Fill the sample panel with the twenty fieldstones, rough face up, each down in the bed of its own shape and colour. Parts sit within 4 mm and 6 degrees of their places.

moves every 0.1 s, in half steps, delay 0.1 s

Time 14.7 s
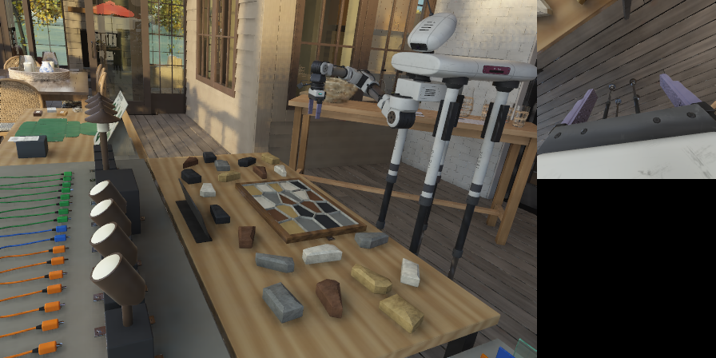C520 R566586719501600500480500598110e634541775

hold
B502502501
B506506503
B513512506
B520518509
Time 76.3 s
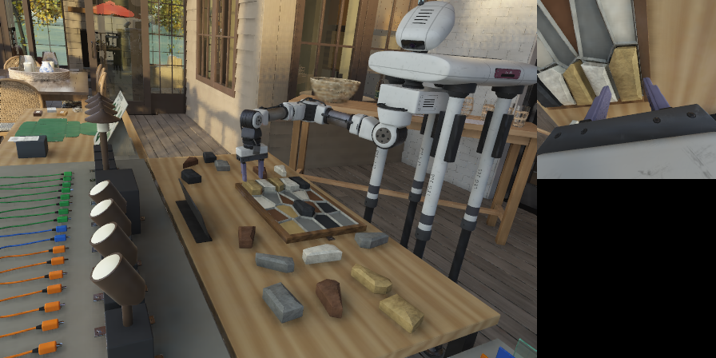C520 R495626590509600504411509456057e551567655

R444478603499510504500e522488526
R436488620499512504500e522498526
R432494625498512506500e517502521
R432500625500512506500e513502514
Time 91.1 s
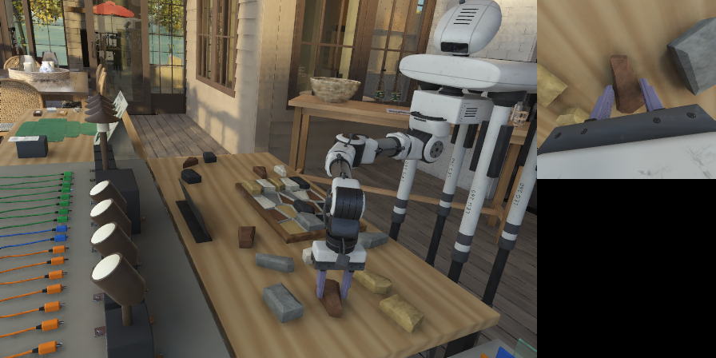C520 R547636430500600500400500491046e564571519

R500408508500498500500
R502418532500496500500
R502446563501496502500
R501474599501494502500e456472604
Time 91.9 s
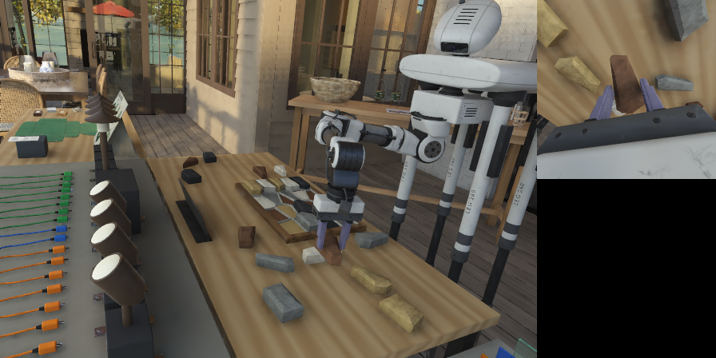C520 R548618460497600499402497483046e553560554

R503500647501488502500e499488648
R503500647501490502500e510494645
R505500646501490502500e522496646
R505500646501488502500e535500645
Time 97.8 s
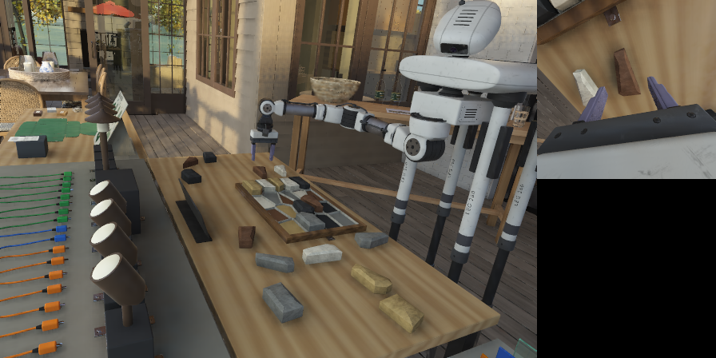C520 R504625641500600500404500472071e594570642

R500512500500500500484
R501534498
R501552496
R502558499499500498500
R502548499
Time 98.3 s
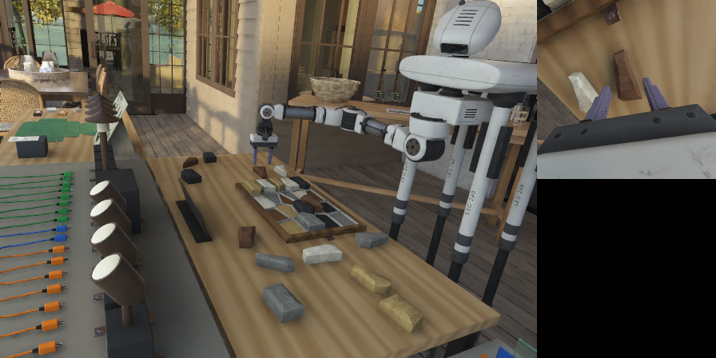C520 R504633641500600500404500472055e594575642

R502536501e500512500
R500520500
hold
hold
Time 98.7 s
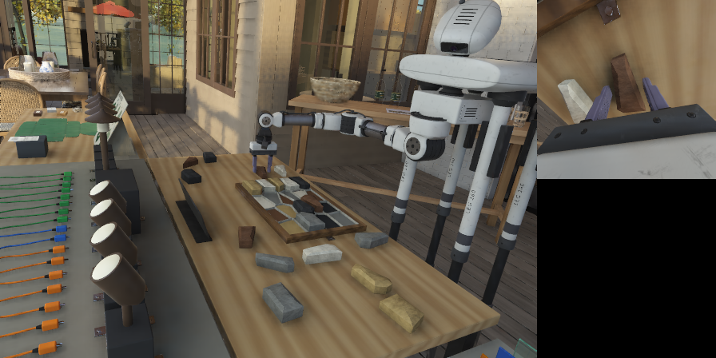C520 R504639641501600499404501472055e594577642

hold
R500498500500500500474
hold
R500500500
hold
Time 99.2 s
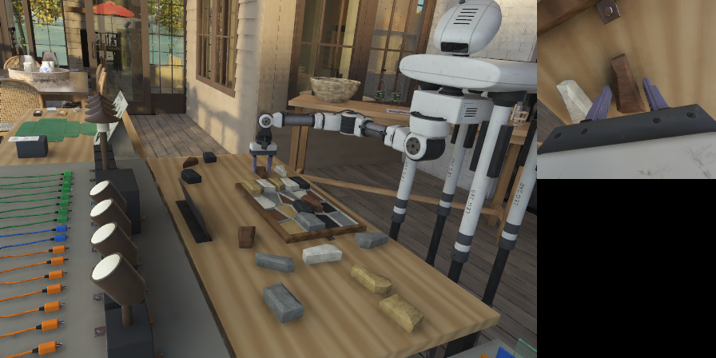C520 R504639641501600499404501472053e594576642

hold
hold
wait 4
R498484499
R496464499
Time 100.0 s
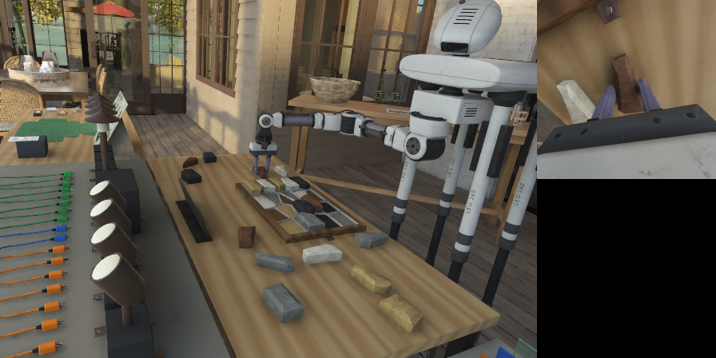C520 R504638641501600499404501472040e594576642

R498432499
R503412497500504500500e504454499
R511422488500518500500
R521448476500536500500
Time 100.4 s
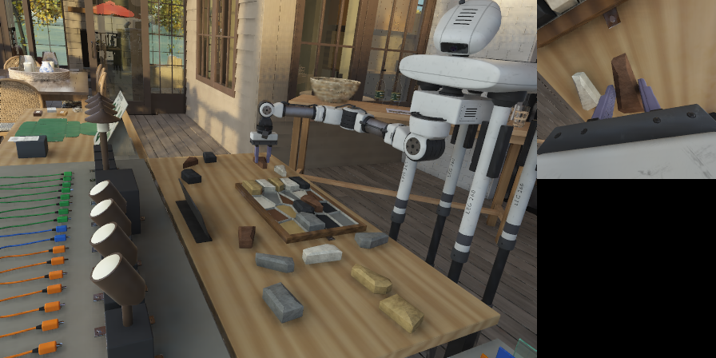C520 R505624640501600499403501477040e594569642

R530476464500556500500
R539490454500572500500e532490519
R544498449500580500500e536492520
R547500448500584500500e535492517
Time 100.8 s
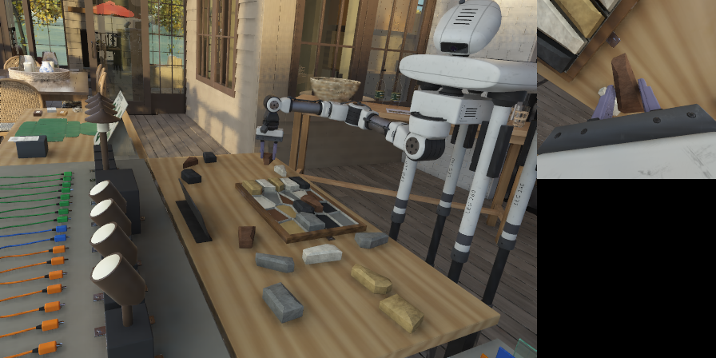C520 R512620631500600500403500524040e601566645

R547502446500584500500e535494515
R547500446498584499500e530488512
R547498448498586499500e527484509
R547498448498586499500e525488508
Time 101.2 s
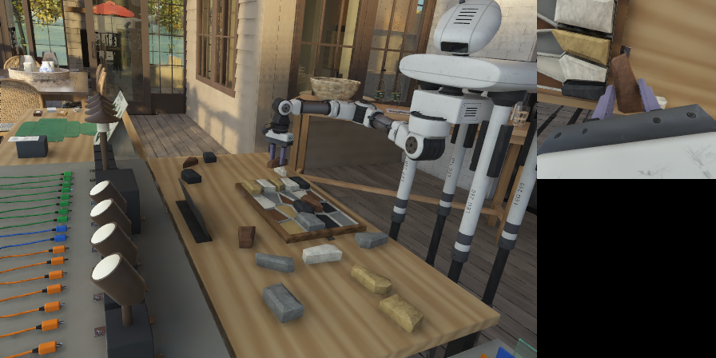C520 R521621621500600500428500569040e606565648

R545500448500584500500e525490508
R545500446500584500500e519484505
R547500446498584499500e521484506
R547498448498584499500e516480502
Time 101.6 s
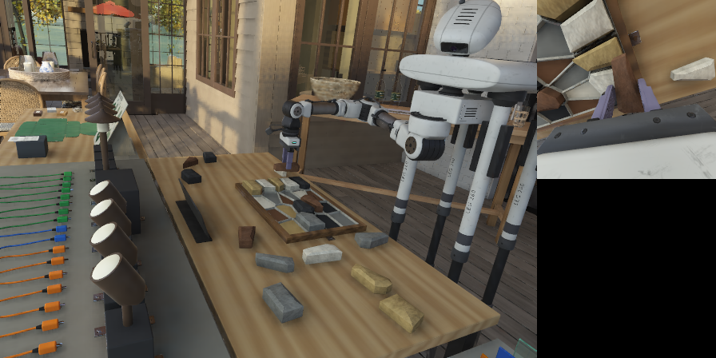C520 R530621610500600500480500598040e611562649

R547498448498586499500e516482502
R545500446500586500500e514480502
R547498448500584500500e511478499
R547500448500584500500e511476499
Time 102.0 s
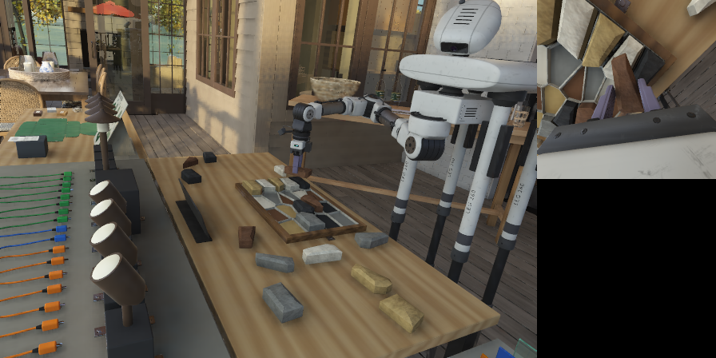C520 R541621598500600500546500589040e615557650

R547504448498584499500e509478498
R545506448498584501500e503478495
R542510451498580501500e502478494
R538512458498570499500
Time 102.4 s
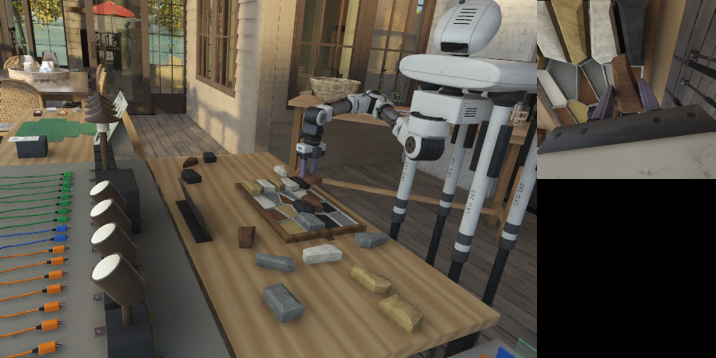C520 R549622589499600500584501554040e616554649

R526510470498548499500
R515504483500528500500
hold
hold
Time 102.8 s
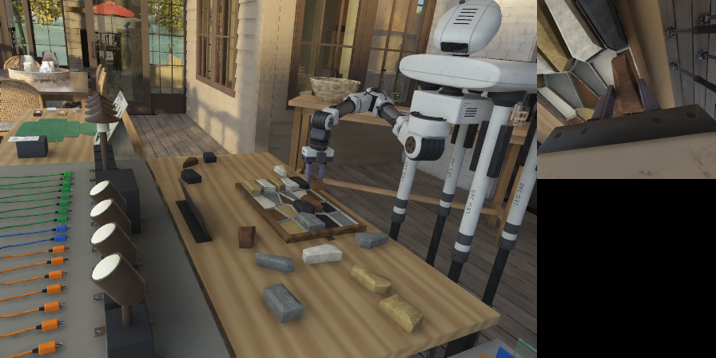C520 R554624583499600500597501526040e616551648

hold
R502516501
R504534499
R504542499498498499500
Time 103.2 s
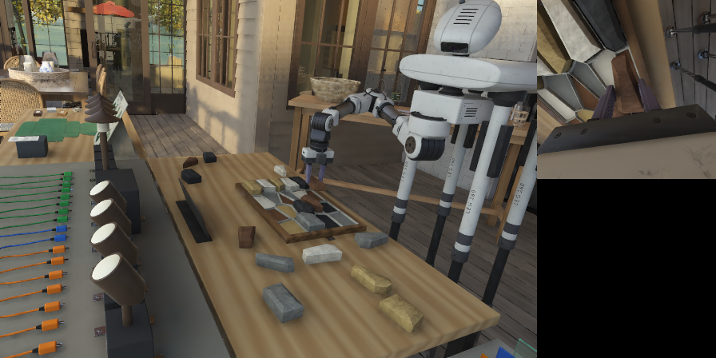C520 R554627583499600500597501526040e615553649

R502538501
R502530501
R502524501e496502499
R500516500e495498497
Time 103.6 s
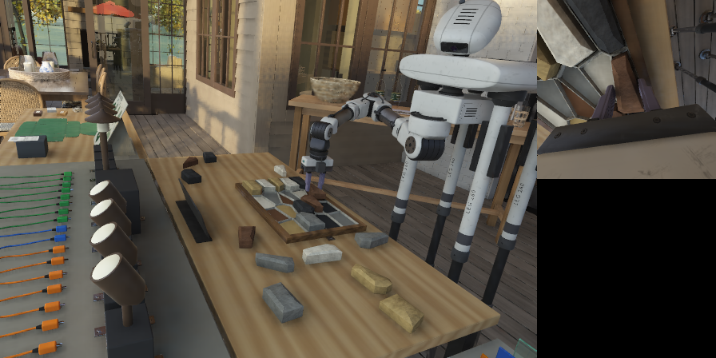C520 R555634583499600499596501527040e615556649

R500510500500500500510e496502499
R500504500500500500505
hold
hold
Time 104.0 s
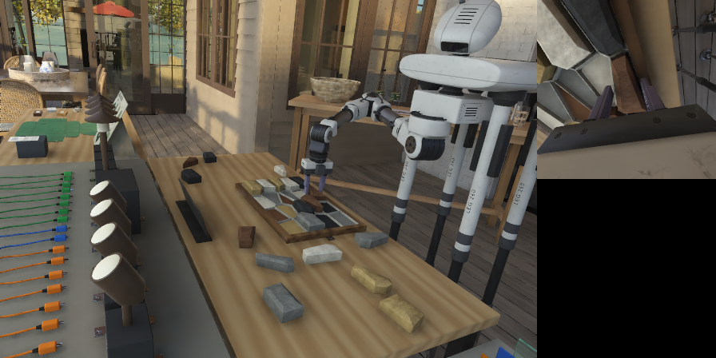C520 R555636583499600500596501527050e614557649

hold
R500500500
R500498500500500500505
R500486500
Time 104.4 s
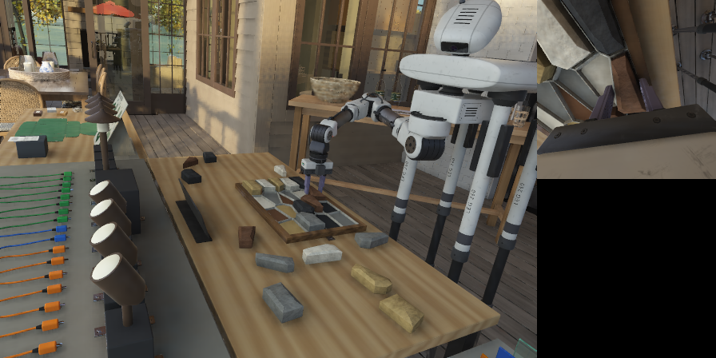C520 R555635583499600500596501527045e614557649

R500476500
R500480500
hold
hold
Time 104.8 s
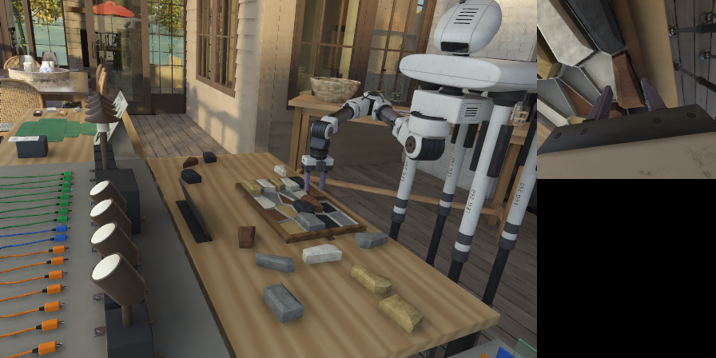C520 R555632583499600500596501527050e615555649

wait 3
R500492500
R497480505500500500518
R490464522
R480454544
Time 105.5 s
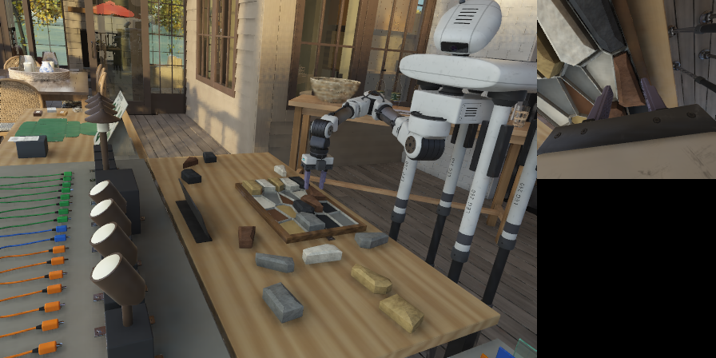C520 R554629584499600500596501527050e616554649

R468458576e537488508
R457472602e535496507
R453486618e529504508
R450494619502502501500
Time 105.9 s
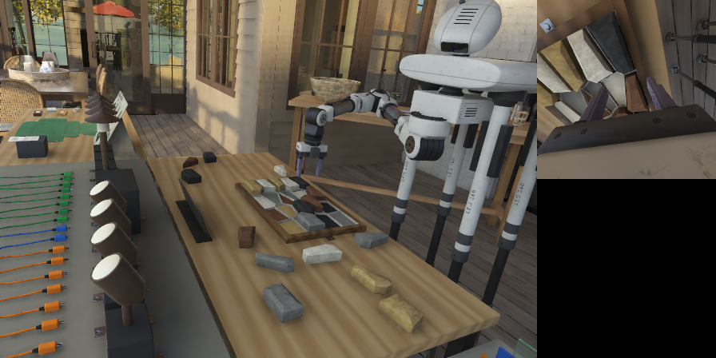C520 R547622601500600499596501527068e623553651

R452500622
R450502621e497518503
R450506621e487516501
R450510619502502501500e480516499
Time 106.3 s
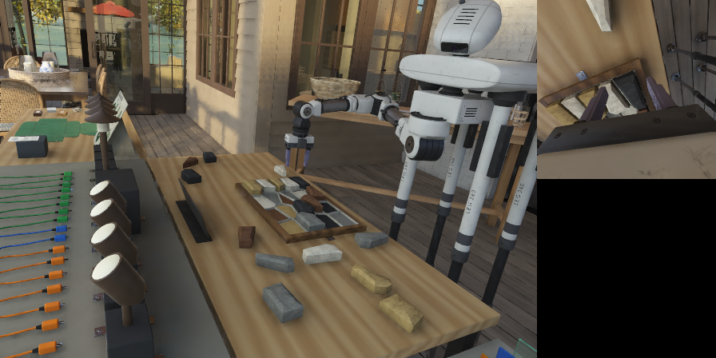C520 R537622626500600500597500526068e623556652

R454514614e471524499
R457516601e470520496
R470514567
R484508537
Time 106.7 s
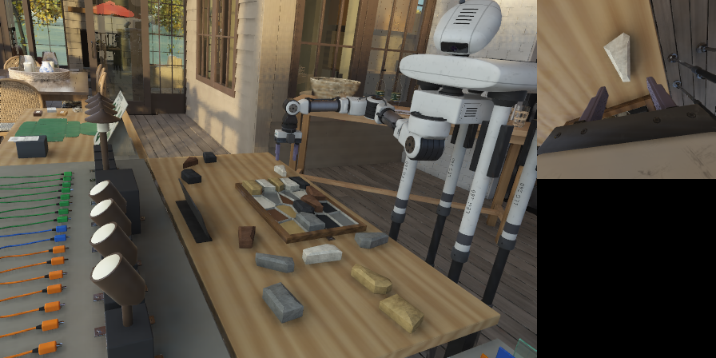C520 R529624646500600499597500525068e619560651

R492502514
hold
hold
hold
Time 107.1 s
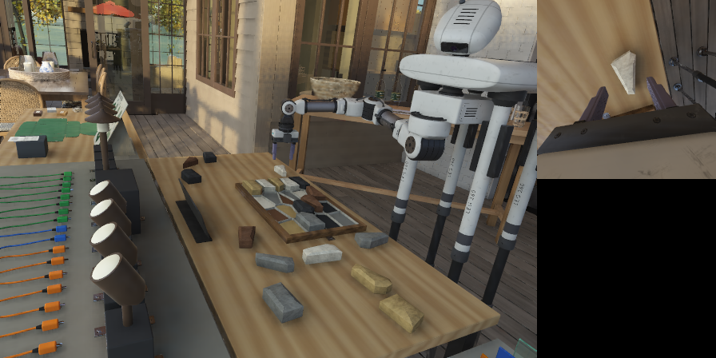C520 R527626651500600500597500525068e617561651

hold
R501520498501498498484
R501542496
R502552494498498499500
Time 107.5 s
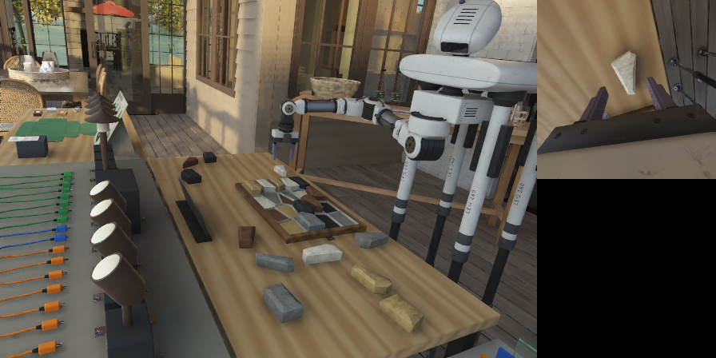C520 R527628651500600500597500526068e617563651

R501546496498498499500
R502534499
R500524500
hold
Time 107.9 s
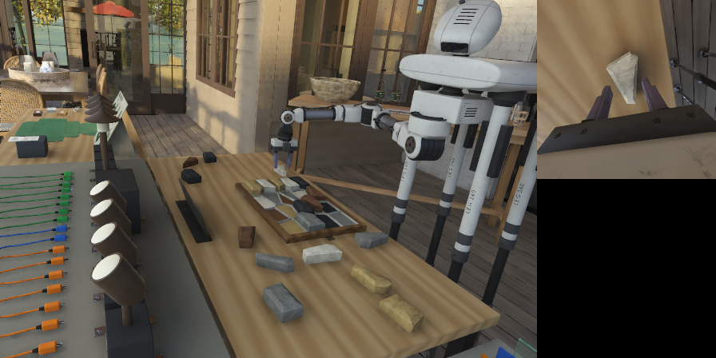C520 R527637650501600499596499527052e616568652

hold
R500500500
R500500500500500500474
hold
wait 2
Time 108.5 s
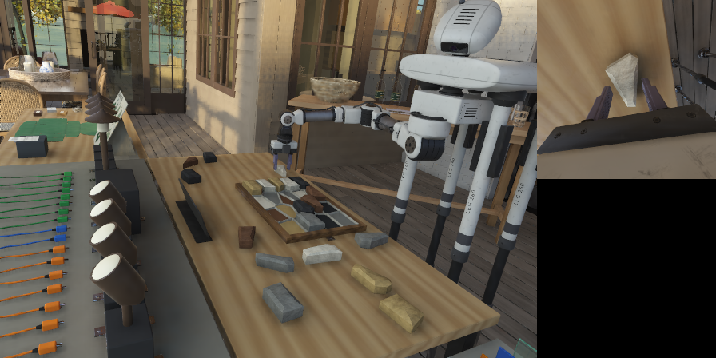C520 R527637650501600500596499527051e616568652

hold
hold
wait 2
R500484500e502484499
R498464499
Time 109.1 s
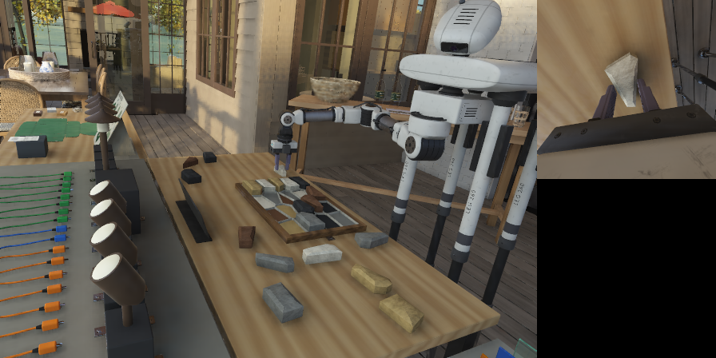C520 R527637650501600499596499527038e616567652

R499432498
R501412490
R509420467501500498500e508452494
R516448438503500497500e506456493
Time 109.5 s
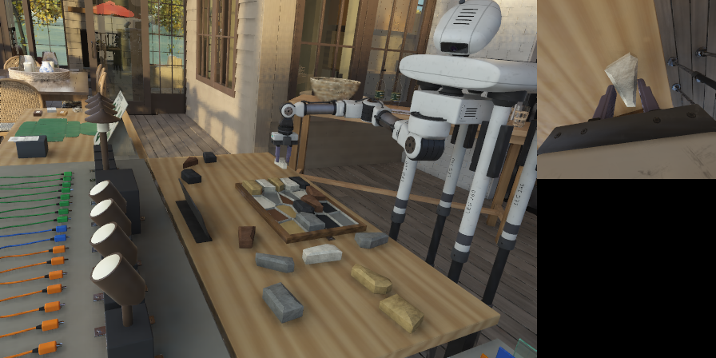C520 R527623649501600500596500527038e617559651

R522476400504498493500e498470493
R527492373504498493500e490476491
R531498355504498493500e479474486
R534500352504498491500e469476484
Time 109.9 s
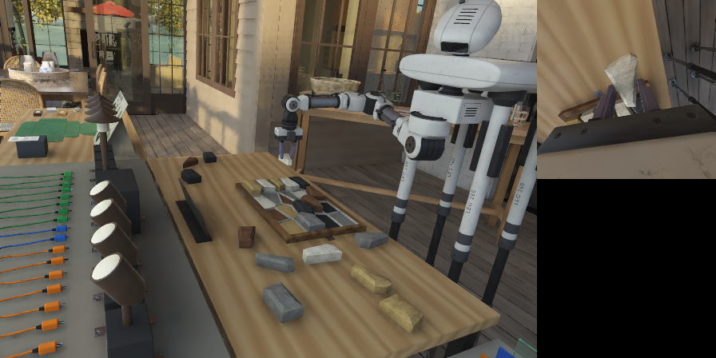C520 R531619631504600502596495527038e617554649

R535504350503498490500e454482478
R532508351503498490500e445484473
R532512362502500492500e438486467
R528512377504500493500
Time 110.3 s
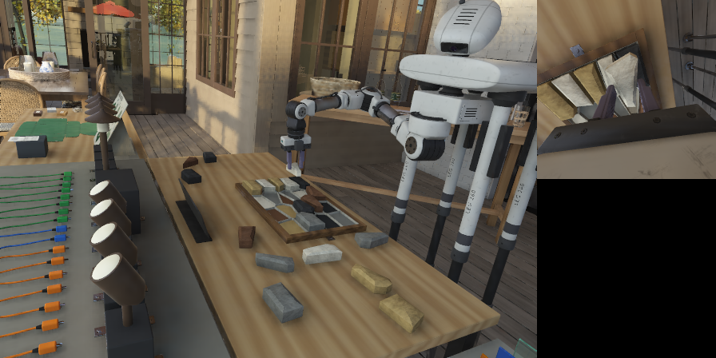C520 R538619601510599506595489528038e608550645

R520510414
R510506453
R503502482
hold
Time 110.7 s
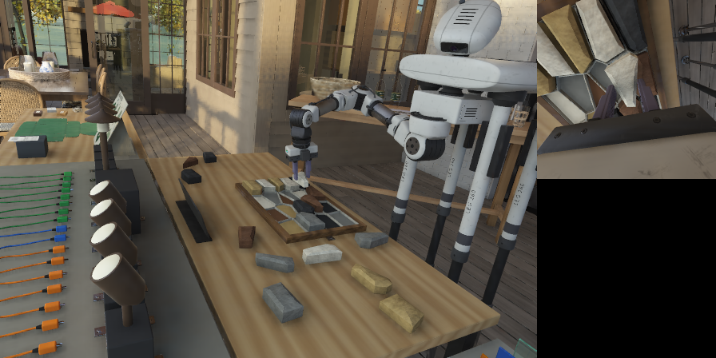C520 R543622582514599508595485528038e599549640

hold
hold
R502516501501498498500
R504534501
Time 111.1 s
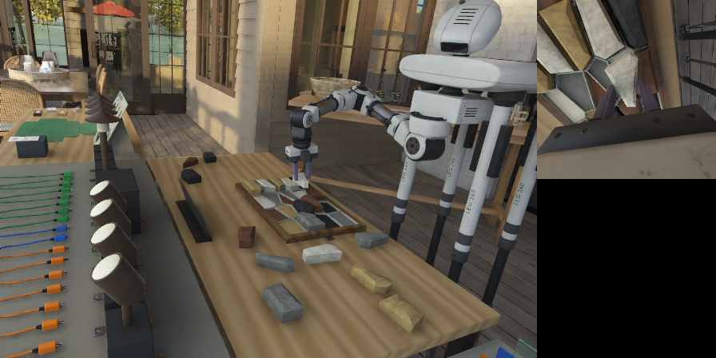C520 R543622582513599507595485528038e598549640

R504542499501498498500
R502538501
R500530500500498500500
R500524500e494508498
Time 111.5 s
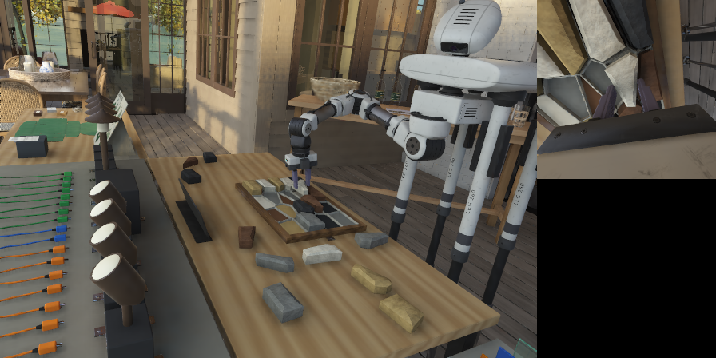C520 R543630582515599508594484529038e597553640

R500516500e498502499
R502512501500500500510
R500506500500500500503
R500498500500500500507
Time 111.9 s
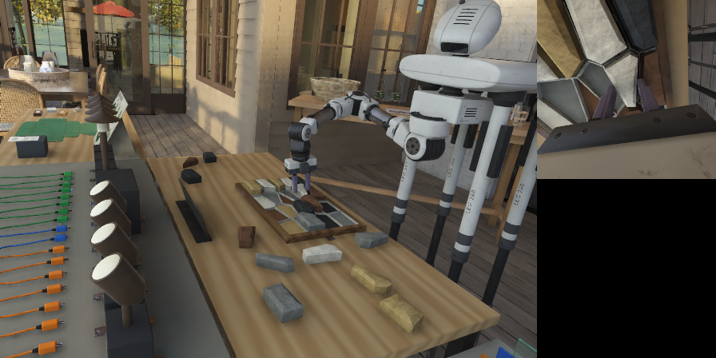C520 R543633582515599508594484530047e596555641

R500486500
R501476498
R500480500
hold
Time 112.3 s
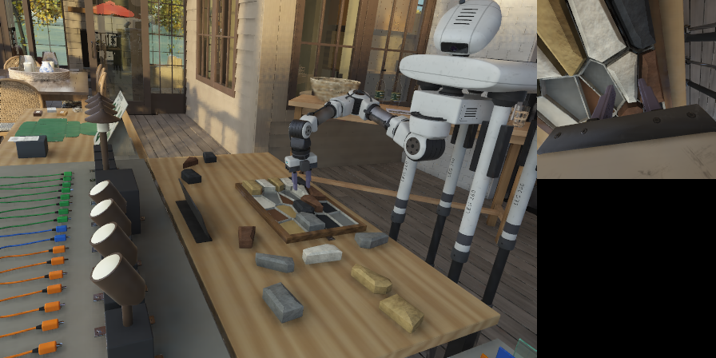C520 R543630582514599508594484530045e597553640

hold
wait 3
R501494498
R498484493500498500518
R492470475498494499500
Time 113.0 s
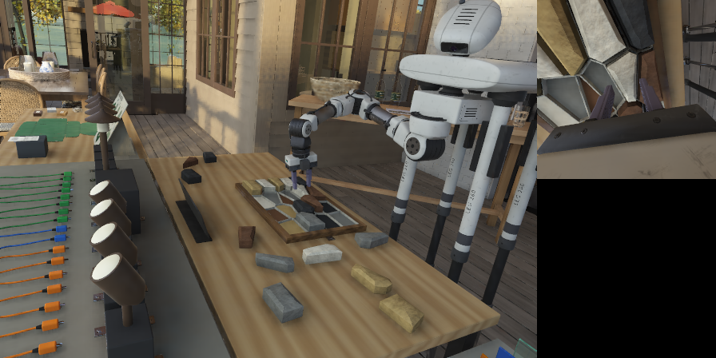C520 R543629582515599508594484530045e597553640

R486464449498488501500
R479468414496478501500e445490459
R472478385493472502500e425492439
R466490367493468502500
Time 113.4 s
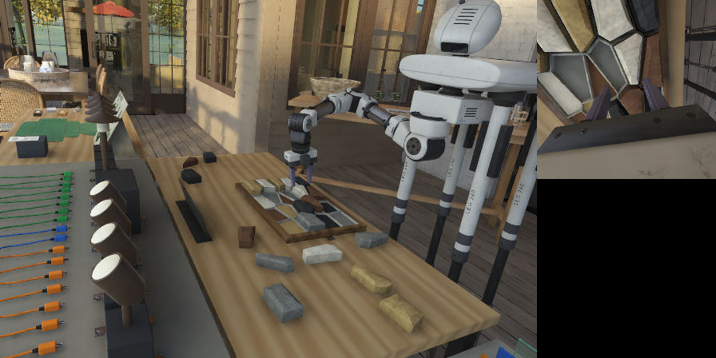C520 R540623569513599507590485541063e586551632

R465496363493466502500
R465500363493464502500
R467500365493466504500e424514404
R467500363493466504500e432510398
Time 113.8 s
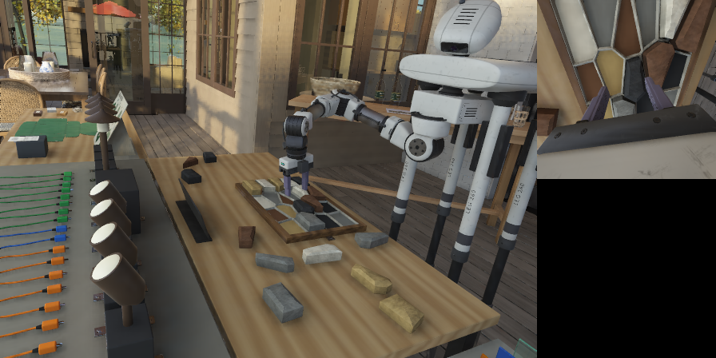C520 R533622545511599506579488560063e573553619

R465500363495466505500e439514393
R465500363495466505500e446518389
R465500365495466505500e455516385
R465500365495466505500e463514379
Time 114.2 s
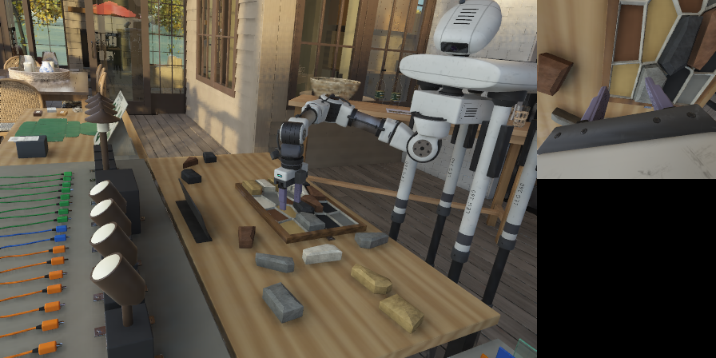C520 R526622513507600504560493579063e557557590

R465502365495466505500e472516375
R465504365494464507500e481520373
R465508365496466507500e492522370
R469514374497468505500e501524370
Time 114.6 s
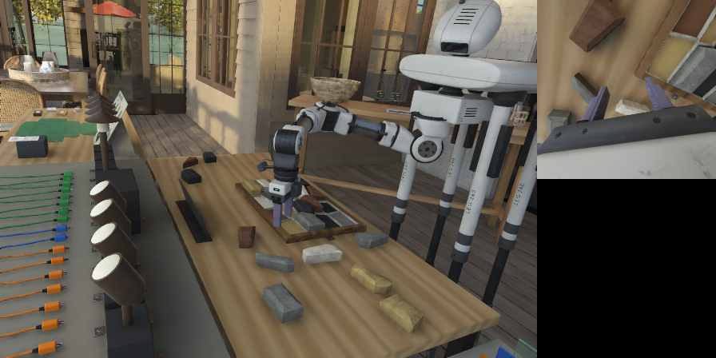C520 R519623485503600502539497592063e553561563

R471516389497472505500e509524385
R478514424497480505500e510516420
R486508459497490503500
R491502487499496502500
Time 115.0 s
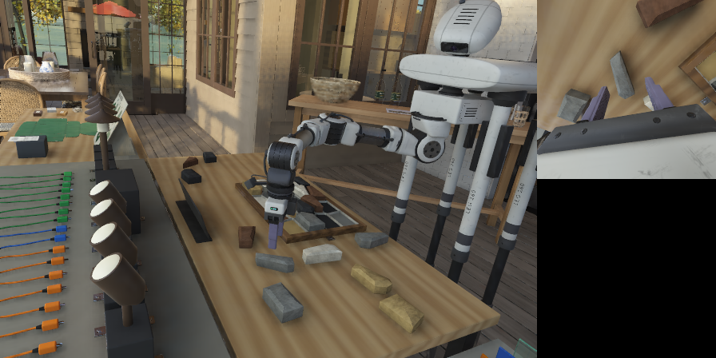C520 R514626465501600500522499598063e554565545

hold
R498500499
hold
R500504500500500500484
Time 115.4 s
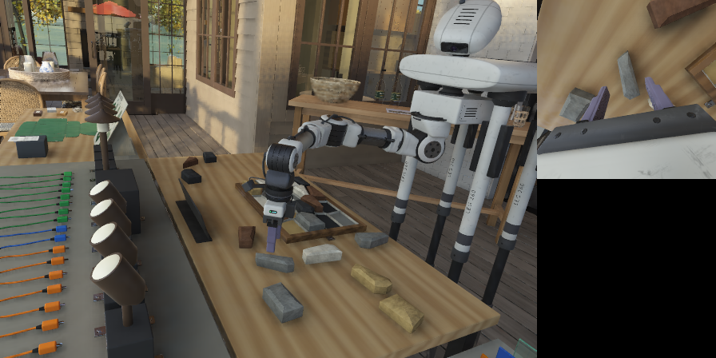C520 R513626464500600500521500598063e555565544

R501522502
R505540503
R505548503
R504546501
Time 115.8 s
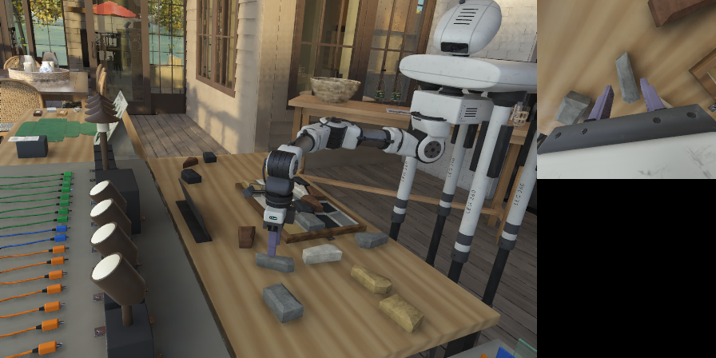C520 R514632464500600500521499598047e554568545

R502536501
R500524500
hold
hold
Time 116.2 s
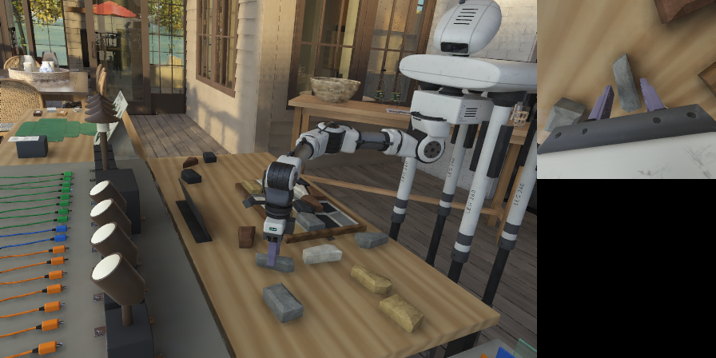C520 R514638464500600500521500598047e554571545

R500500500
R500500500500500500474
hold
hold
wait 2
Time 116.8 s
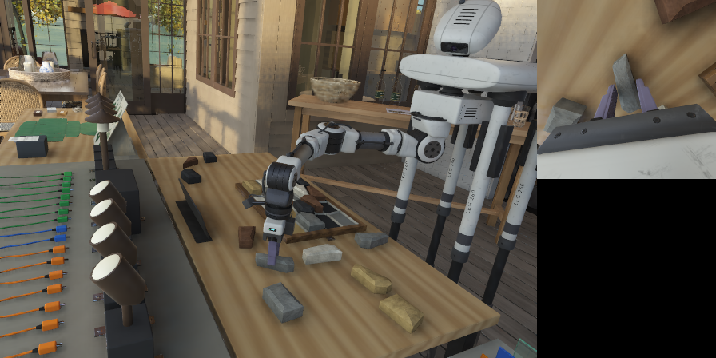C520 R514638464500600500521500598033e554571545

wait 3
R500484500
R500464500e502474501
R500432500
R502410507500496500500
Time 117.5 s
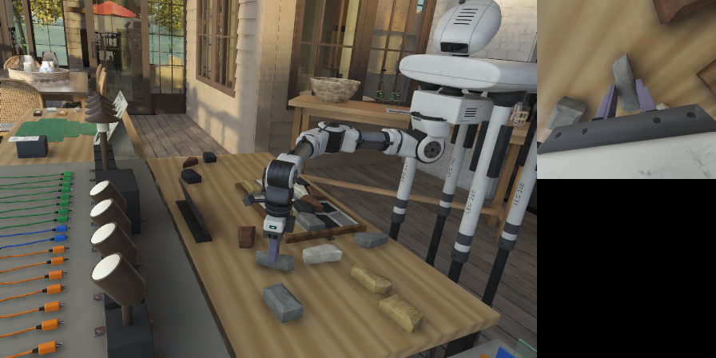C520 R514635464500600500521499598032e554569545

R506420533501480498500
R511446563501462496500
R515476601503440497500e490478603
R521492627503424495500e495484629
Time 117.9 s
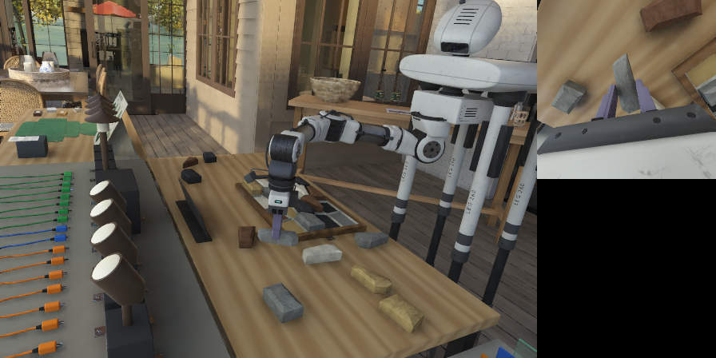C520 R516619473501600501503499600032e553561558

R524500645502416492500e503494641
R526500647502412492500e512502637
R526502647502410492500e523508636
R528500648500410492500e532508630
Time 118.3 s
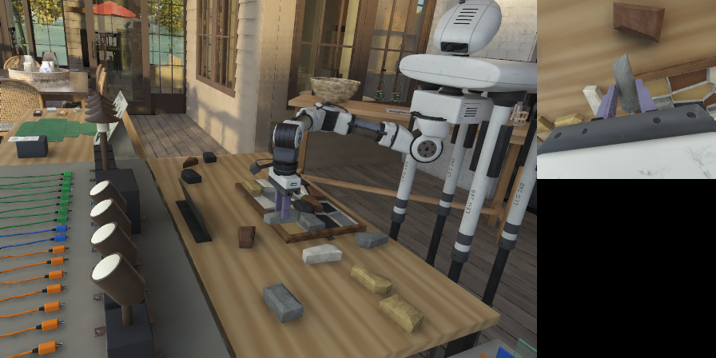C520 R520619498503600503452499588032e554560580

R527500650501412490500e542510626
R525500649501412490500e549512620
R525502649499410489500e557514614
R525502649497410489500e566514610
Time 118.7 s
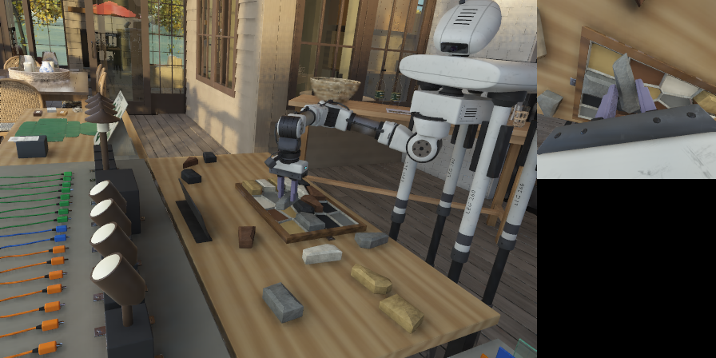C520 R526619532507600506407504536032e565563612

R525506649497412487500e572520603
R526508647497414487500e577520594
R524512637497418489500e576504580
R522512621496426491500e574482565
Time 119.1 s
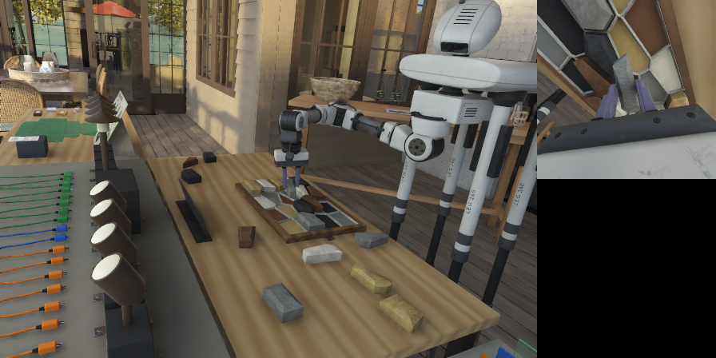C520 R531620562511599508404513474032e581566631

R515510585498448493500e552482540
R508506548499472496500e529494522
R501502519499488498500e509500506
hold
